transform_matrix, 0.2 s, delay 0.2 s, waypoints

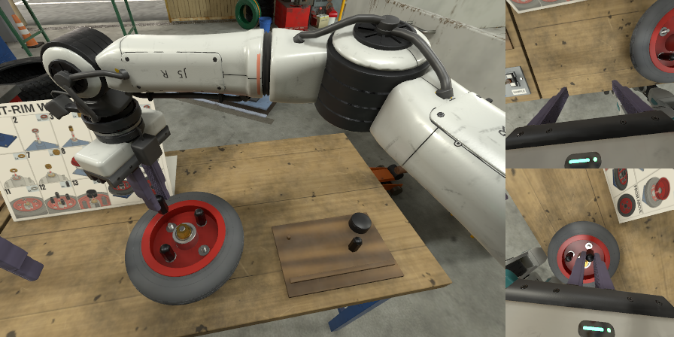R 438 128 1002, 0 0 -100, 86 -51 0, 18. L 329 361 1002, 0 0 -100, 1 -100 0, 104. Base. Camera 149 -13 1363, 68 -11 -72, -16 -99 0
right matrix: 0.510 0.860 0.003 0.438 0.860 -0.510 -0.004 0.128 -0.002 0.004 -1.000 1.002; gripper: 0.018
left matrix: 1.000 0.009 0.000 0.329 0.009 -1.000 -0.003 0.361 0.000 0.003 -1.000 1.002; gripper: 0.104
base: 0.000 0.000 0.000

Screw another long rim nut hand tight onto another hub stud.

right matrix: 0.513 0.858 0.003 0.438 0.858 -0.513 -0.001 0.128 0.000 0.004 -1.000 0.982; gripper: 0.008
left matrix: 1.000 0.002 0.000 0.330 0.002 -1.000 0.003 0.361 0.000 -0.003 -1.000 1.003
